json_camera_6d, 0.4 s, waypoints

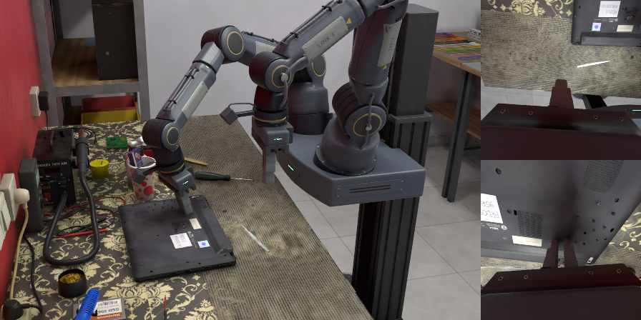R -140 123 1466, 21 82 53, -56 -34 76, 10. L 58 36 1183, 0 92 40, -24 -39 89, 0. Base. Camera 747, 1 -91 -41
{"right": {"position": [-0.140, 0.123, 1.466], "rotation": [-0.802, 0.454, -0.388, -0.558, -0.341, 0.756], "gripper": 0.010}, "left": {"position": [0.058, 0.036, 1.183], "rotation": [-0.972, 0.090, -0.217, -0.235, -0.393, 0.889], "gripper": 0.000}, "base": [0.000, 0.000, 0.000]}

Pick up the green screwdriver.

{"right": {"position": [-0.141, 0.114, 1.463], "rotation": [-0.802, 0.454, -0.388, -0.559, -0.342, 0.755], "gripper": 0.010}, "left": {"position": [0.058, 0.036, 1.183], "rotation": [-0.972, 0.091, -0.217, -0.235, -0.391, 0.890], "gripper": 0.000}, "base": [0.000, 0.000, 0.000]}
